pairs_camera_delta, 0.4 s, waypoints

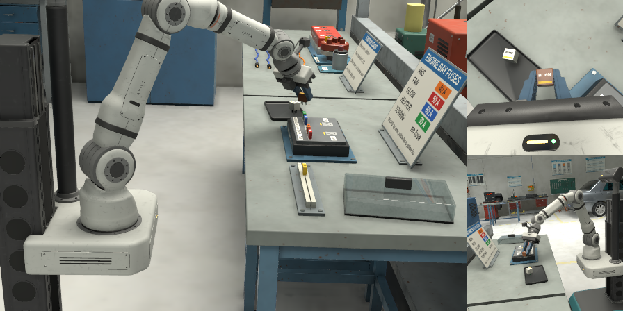R 214 -184 2027, 39 55 73, 76 24 -60, 25. Base. Camera 607, 3 -94 -34

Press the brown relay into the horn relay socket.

position x=+26 y=+21 z=-68 rotation rx=-0.9 ry=+23.6 rz=+8.7 grip=-25 | base forward=+0 left=+0 turn_left=+0.0
